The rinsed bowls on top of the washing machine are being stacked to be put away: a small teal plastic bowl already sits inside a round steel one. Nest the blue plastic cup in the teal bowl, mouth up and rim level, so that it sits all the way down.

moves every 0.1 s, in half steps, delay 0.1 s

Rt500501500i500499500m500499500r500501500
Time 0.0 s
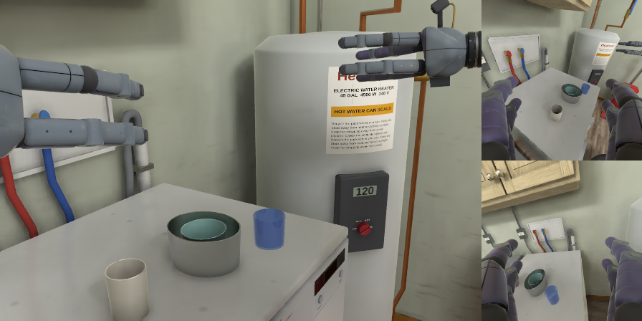C517 R551511446409510541542517589151t522413676i522587676m478587676r478413676e626579345 L448516349511530595599491492152t522588676i522412676m478412676r478588676e492568227

R493506498499500498500t500509500i500491500m500491500r500509500
R482518496499500496500t500512500i500488500m500488500r500512500
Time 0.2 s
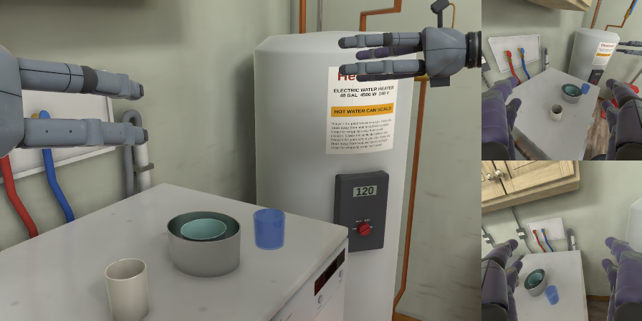C517 R551511446409510541542517589151t522414676i522586676m478586676r478414676e626579345 L448516349511530595599491492152t522588676i522412676m478412676r478588676e492568227

R468532493499498492500t500511500i500489500m500489500r500511500
R456546491499496485500t500507499i500490499m500490499r500510499
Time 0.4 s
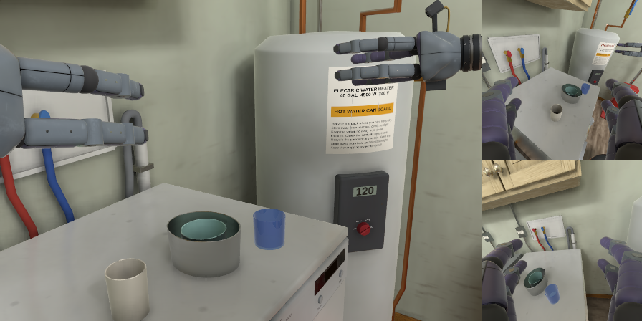C517 R548514445410512541542517589134t522423676i522577676m478577676r478423676e627579344 L448516349511530595599491492152t522588676i522412676m478412676r478588676e492568227

R446558488497496480500t500505500i500489500m500489500r500511500
R440562488495496476500t500505500i500489500m500489500r500511500
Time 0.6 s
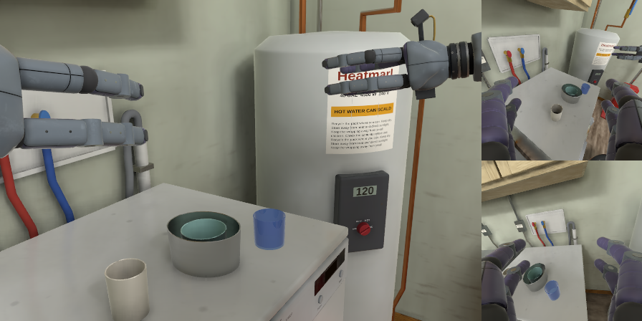C517 R542520444410518539542514590123t522428676i522570676m478570676r478430676e628578343 L448516349511530595599491492152t522588676i522412676m478412676r478588676e492568227

R439564486494496472500t500507500i500488500m500488500r500512500e521494528
R439568486495494470500t500508500i500489500m500489500r500511500e519494540
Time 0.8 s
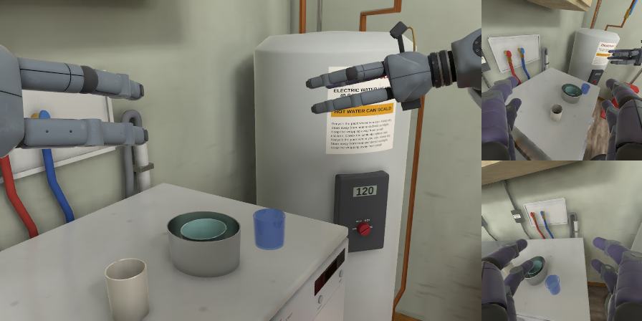C517 R535528442412528538542512590113t522431676i522563676m478563676r478437676e630577344 L448516349511530595599491492152t522588676i522412676m478412676r478588676e492568227

R441568485495494470500t500508500i500489500m500489500r500511500e518494549
R442568487495494470500t500508500i500495500m500495500r500505500e513494557
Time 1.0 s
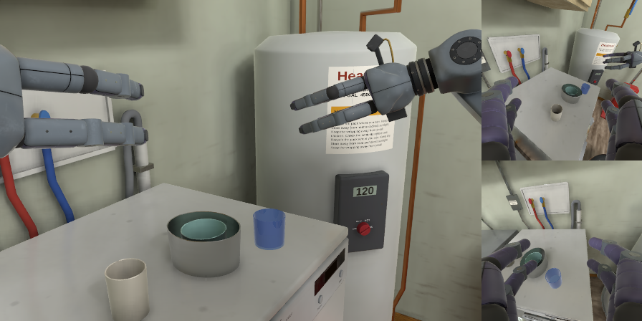C517 R528536441415538535541508591100t522437676i522556676m478556676r478444676e632577348 L448516349511530595599491492152t522588676i522412676m478412676r478588676e492568227

R445570488493494470500t500509500i500495500m500495500r500505500e507494559
R446572488494494472500t500509500e500496558
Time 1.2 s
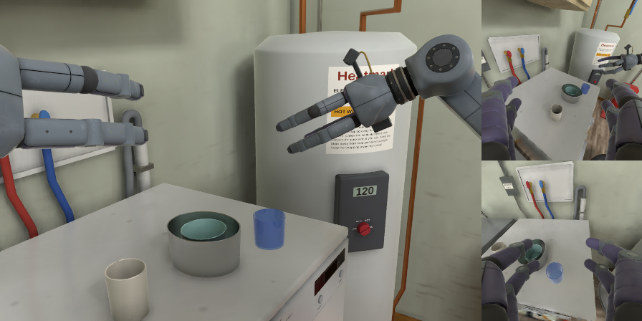C517 R522544439419548533540505591092t522442676i522552676m478552676r478448676e633576354 L448516349511530595599491492152t522588676i522412676m478412676r478588676e492568227

R450572486497494474500t500501500i500493499m500493499r500507499e495498549
R455572487495496476500t500513499i500476497m500476497r500524497e491498540
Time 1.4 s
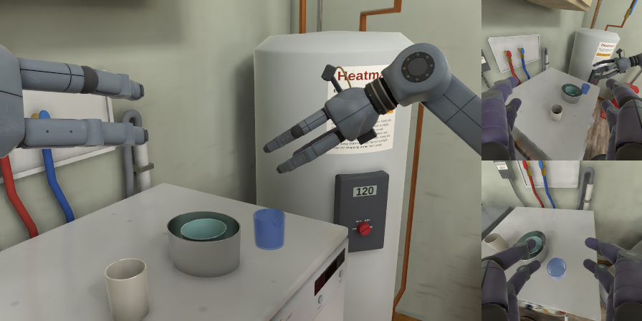C517 R516553438424557530539503592084t522447676i522550676m478550676r478450676e633576360 L448517349511530595599491492152t522588676i522412676m478412676r478588676e492568227

R462564489496496482500t500504500i500495500m500495500r500505500e491498527
R472556489498498488500t500501500i500507501m500507501r500493501e494500513
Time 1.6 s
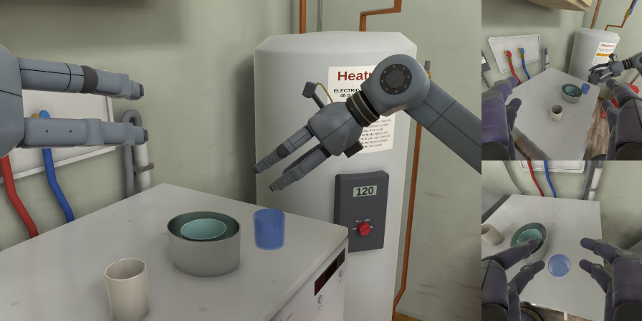C517 R511561436428563529538501593065t522453676i522537675m478537675r478463675e632576364 L448516349511530595599491492152t522588676i522412676m478412676r478588676e492568227

R482544492499498492500e498500501
R490530495e500500494
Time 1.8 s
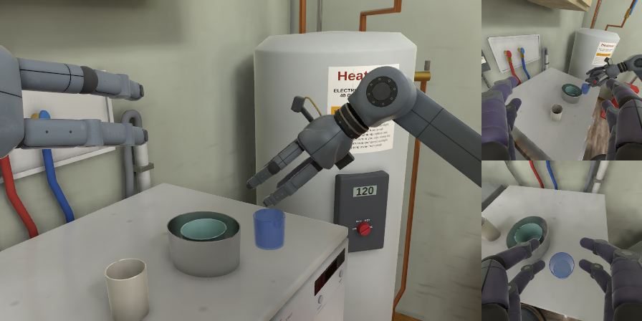C517 R509567435431566528537500593074t522451676i522545676m478545676r478455676e632576365 L448517349511530595599491492152t522588676i522412676m478412676r478588676e492568227

R495516498e502500493
Re501502497
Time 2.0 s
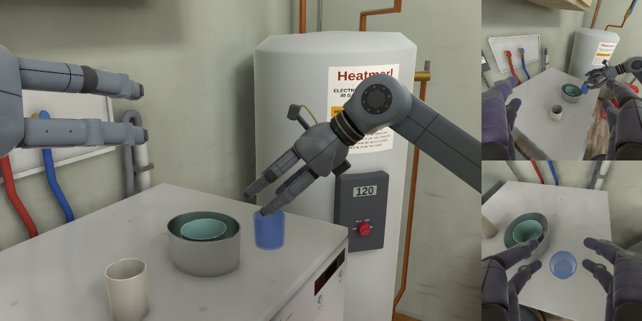C517 R508570435431567527537500593079t522451676i522549676m478549676r478451676e632575365 L448516349511530595599491492152t522588676i522412676m478412676r478588676e492568227

hold
hold
R500500500
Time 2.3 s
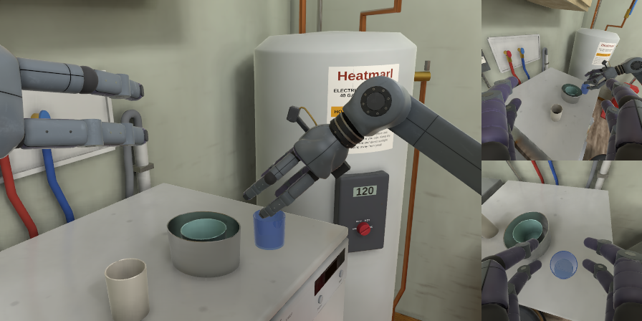C517 R508570435431567527537500593079t522450676i522549676m478549676r478451676e632576365 L448516349511530595599491492152t522588676i522412676m478412676r478588676e492568227

hold
R500502500
R495512504
R493522509t500501500i500499500m500499500r500501500
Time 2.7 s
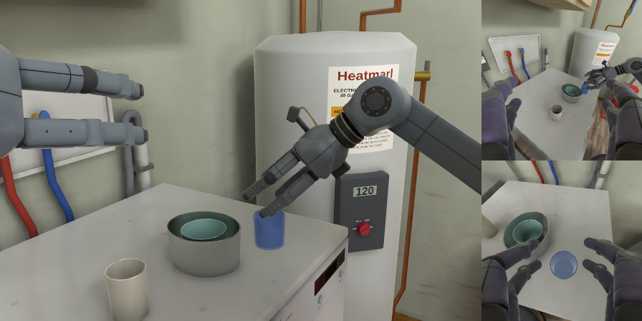C517 R508571435431567527537500593079t522450676i522549676m478549676r478451676e632576365 L448516349511530595599491492152t522588676i522412676m478412676r478588676e492568227

R495526508t500504500i500494500m500494500r500506500
R496524506499502503500t500503500i500497500m500497500r500503500
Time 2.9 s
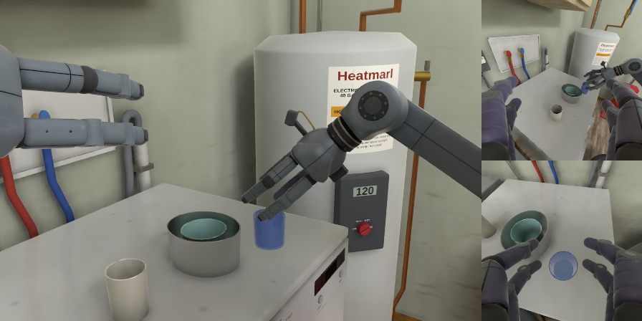C517 R507573435431567527537500593079t522451676i522549676m478549676r478451676e632576365 L448516349511530595599491492152t522588676i522412676m478412676r478588676e492568227

R498520501t500504500i500495500m500495500r500505500
R500514500500500500500t500501500i500501500m500501500r500499500
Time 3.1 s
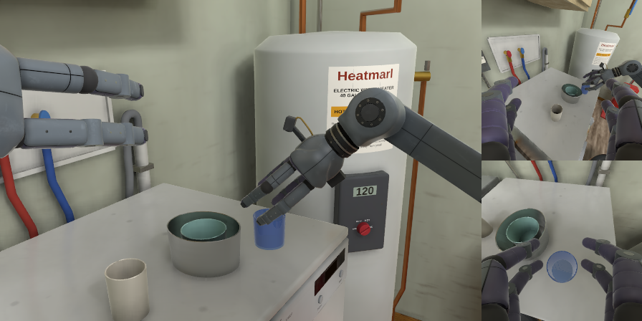C517 R506576436431567527537500593073t522453676i522545676m478545676r478455676e632576364 L448517349511530595599491492152t522588676i522412676m478412676r478588676e492568227

R500508500i500501500m500501500
hold
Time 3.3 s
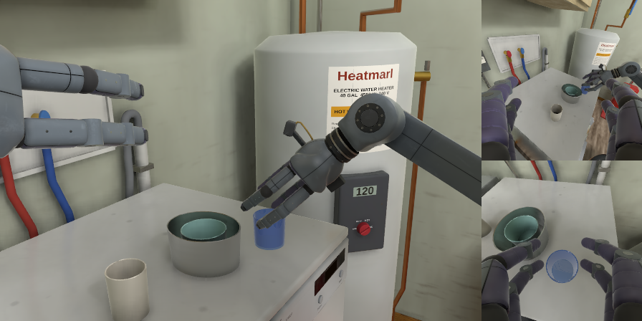C517 R506577436431567527537501593071t522455676i522544676m478544676r478456676e632576363 L448516349511530595599491492152t522588676i522412676m478412676r478588676e492568227

hold
Rt500501500i500499500m500499500r500501500
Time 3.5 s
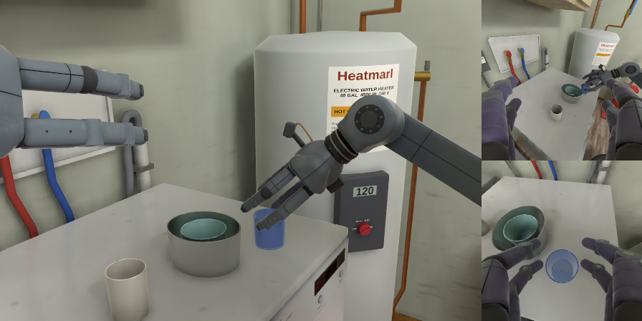C517 R506578436431567527537500593072t522454676i522546676m478546676r478454676e633576363 L448516349511530595599491492152t522588676i522412676m478412676r478588676e492568227

Rt500505500i500495500m500495500r500505500
hold
Rt500505500i500495500m500495500r500505500
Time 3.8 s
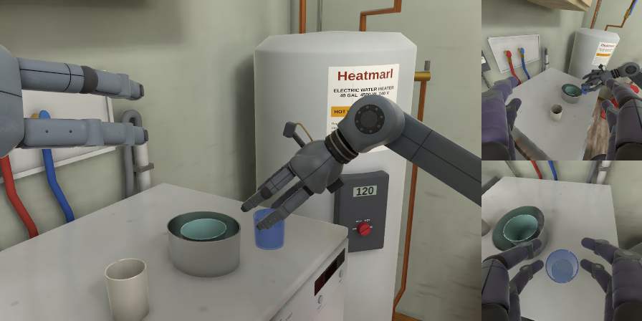C517 R506578436431567527537500593065t522458676i522542676m478542676r478457676e633576363 L448516349511530595599491492152t522588676i522412676m478412676r478588676e492568227

Rt500505500i500495500m500495500r500505500
Ri500495500m500495500r500505500
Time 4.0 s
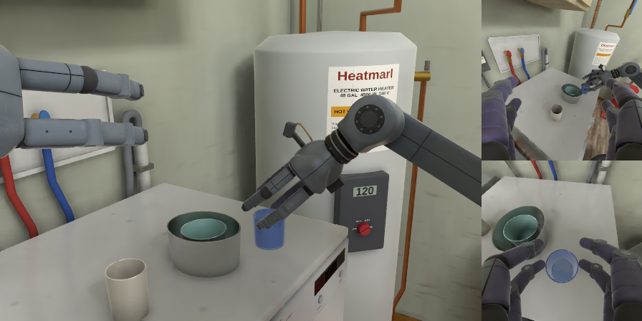C517 R506578436431567527537500593061t522460676i522541676m478541676r478459676e633576363 L448516349511530595599491492152t522588676i522412676m478412676r478588676e492568227

Rt500504499i500495499m500494499r500506499
Rt500505499i500491498m500490498r500510498
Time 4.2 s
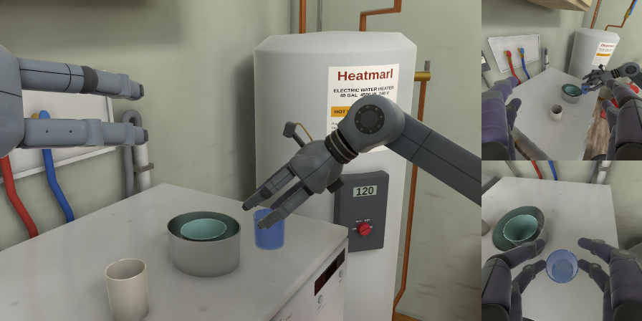C517 R506578436431567527537500593055t522463676i522537676m478539676r478461676e633576363 L448516349511530595599491492152t522588676i522412676m478412676r478588676e492568227

Rt500507498i500489497m500487497r500513497
R500490500
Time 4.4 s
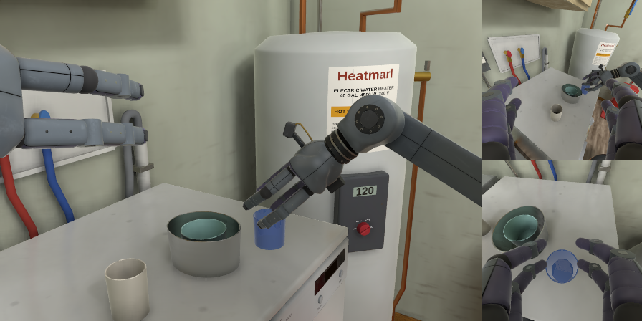C517 R506578436431567527537500593047t522466675i522532675m478538676r478462676e633576363 L448516349511530595599491492152t522588676i522412676m478412676r478588676e492568227

R499476498t500496501i500506502m500498500r500502500e489504506
R497460497r500502500e482504515
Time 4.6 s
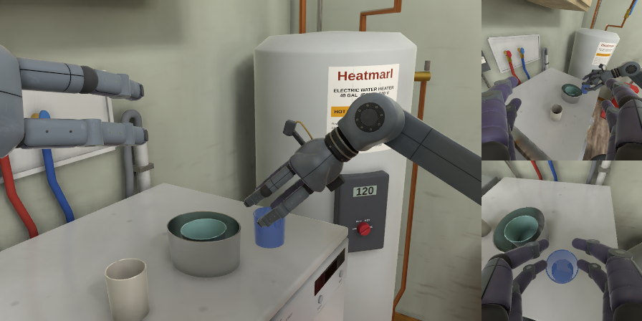C517 R506576436431567527537500593038t522470674i522527673m478538676r478462676e632576363 L448516349511530595599491492152t522588676i522412676m478412676r478588676e492568227

R490444495m500497500r500503500e477502530
R478434491m500496500r500504500e467502542
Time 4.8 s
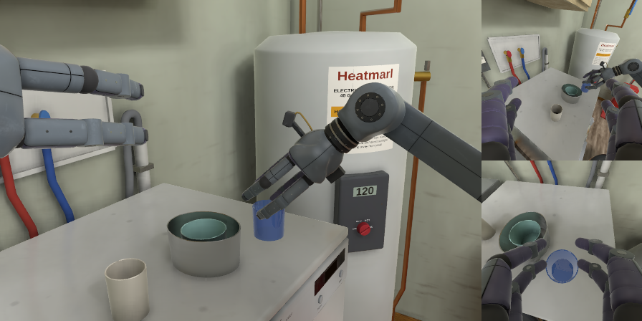C517 R506571436431567527537500593051t522464676i522535676m478539676r478461676e631576365 L448516349511530595599491492152t522588676i522412676m478412676r478588676e492568227

R465432485500502500500i500501500e453504551
R449442478m500495500r500505500e442504551
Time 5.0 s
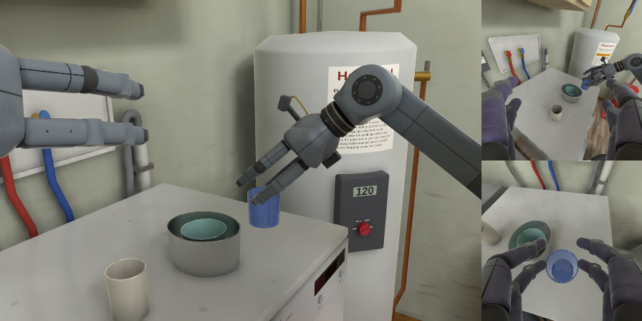C517 R501561434431567528538500593053t522464676i522536676m478539676r478461676e624577372 L448516349511530595599491492152t522588676i522412676m478412676r478588676e492568227

R436456470e436502545
R428472467m500494499r500506499e436500534
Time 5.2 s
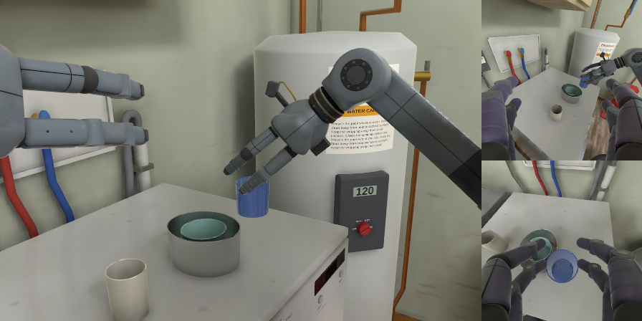C517 R496557432431567528538500592053t522464676i522536676m478539677r478462677e621577375 L448516349511530595599491492152t522588676i522412676m478412676r478588676e492568227

R427488465500502500500e440500522
R433500469m500493498r500507499e455496523
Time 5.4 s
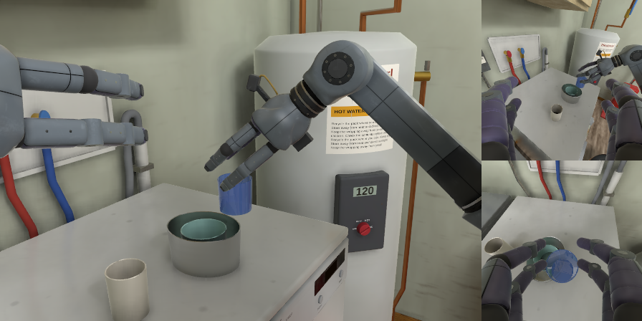C517 R488555428431567528538500592053t522464676i522536676m478538677r478462677e613577379 L448516349511530595599491492152t522588676i522412676m478412676r478588676e492568227

R445506473500500500500e476490534
R461508480m500493498e489490528
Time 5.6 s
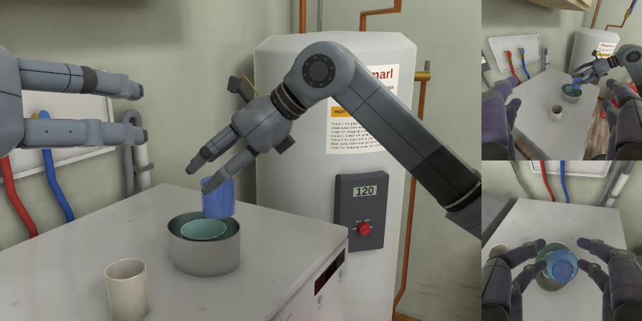C517 R481555424432567529539500592053t522464676i522536676m478538676r478462676e608577381 L448517349511530595599491492152t522588676i522412676m478412676r478588676e492568227

R472508487m500492499r500508499
R485504493r500508498
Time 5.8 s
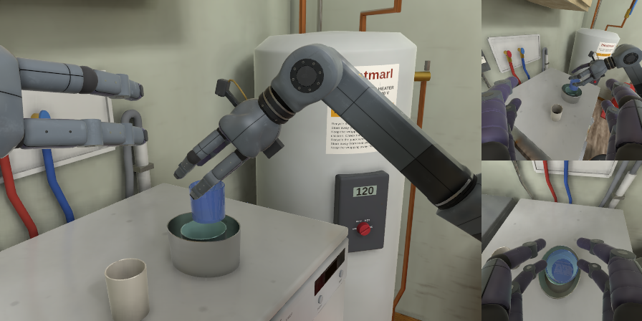C517 R477556423432567529539500592053t522464676i522536676m478538676r478462677e606576385 L448516349511530595599491492152t522588676i522412676m478412676r478588676e492568227

R495502498m500492499
Rm500491498r500509498
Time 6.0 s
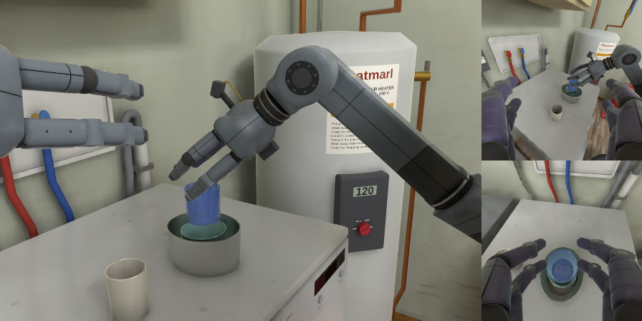C517 R475557422432567529539500592053t522464676i522536676m478538676r478462676e605575385 L448516349511530595599491492152t522588676i522412676m478412676r478588676e492568227

hold
hold
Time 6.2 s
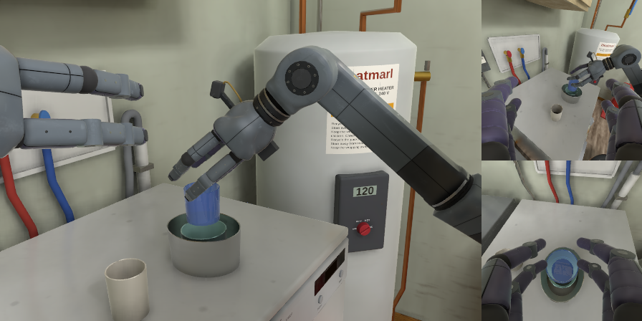C517 R475557422432567529539500592053t522464676i522536676m478538676r478462676e605575385 L448516349511530595599491492152t522588676i522412676m478412676r478588676e492568227

R500510500m500490498r500509498
R500528500r500510498
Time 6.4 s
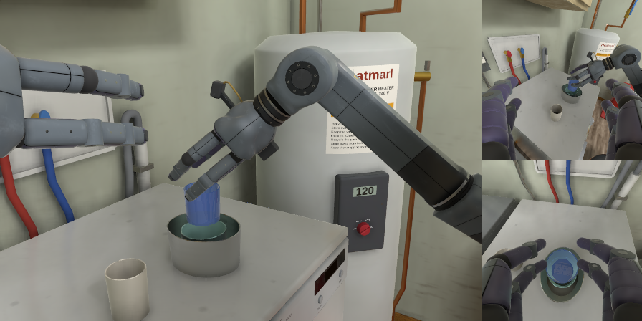C517 R475557422431567529539500592053t522464676i522536676m478538676r478462676e605575385 L448516349511530595599491492152t522588676i522412676m478412676r478588676e492568227

R500544500
R500552500m500489498e526506478
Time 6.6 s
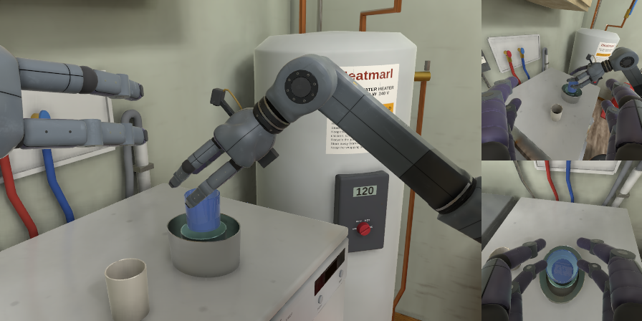C517 R475561422432567529539500592053t522464676i522536676m478538676r478462676e607576384 L448517349511530595599490492152t522588676i522412676m478412676r478588676e492568227

R500550500e521506475
R500540500r500511498
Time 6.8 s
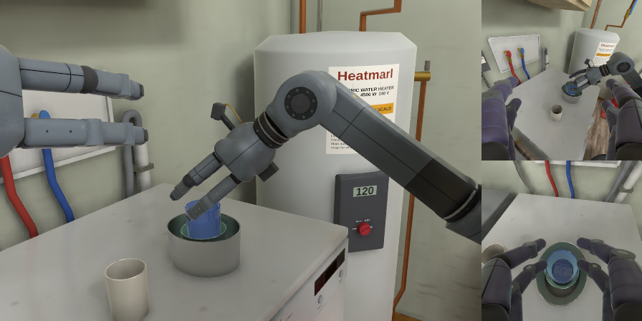C517 R475567422432567529539500592053t522464676i522536676m478538676r478462676e609576382 L448516349511530595599491492152t522588676i522412676m478412676r478588676e492568227

R500530500m500488498
R500522500
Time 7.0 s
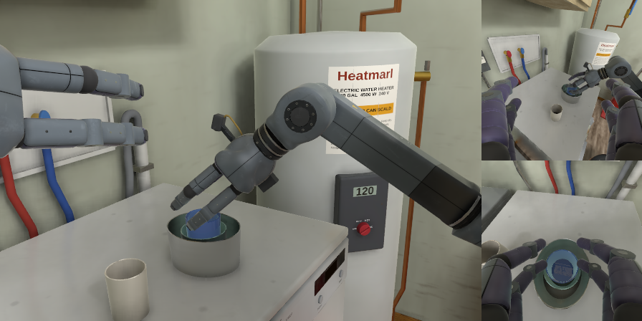C517 R475572422431567529539500592053t522464676i522536676m478538676r478462676e612577380 L448516349511530595599491492152t522588676i522412676m478412676r478588676e492568227

R500512500r500512498
Rm500487498
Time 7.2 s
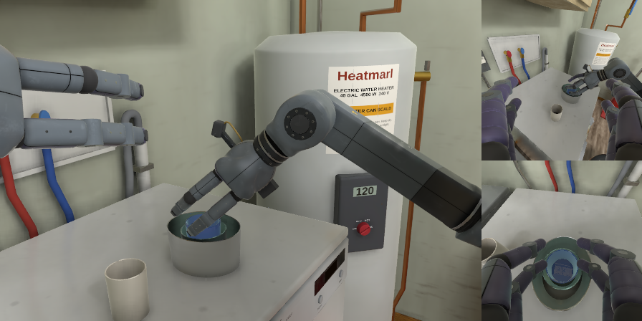C517 R475573422431567529539500592053t522464676i522536676m478538676r478462676e613577380 L448516349511530595599491492152t522588676i522412676m478412676r478588676e492568227

hold
R501502502m500487497
Rt500499500i500501500m500488497
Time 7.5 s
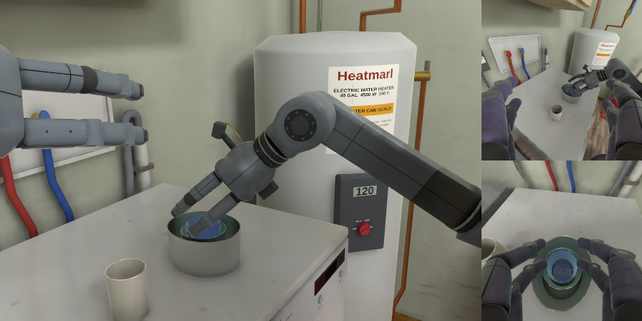C517 R475574422431567529539500592053t522464676i522536676m478538676r478462676e613577380 L448516349511530595599491492152t522588676i522412676m478412676r478588676e492568227

Rt500490500i500510500m500497498r500503499
R500500500t500489500i500511500m500501499r500500499
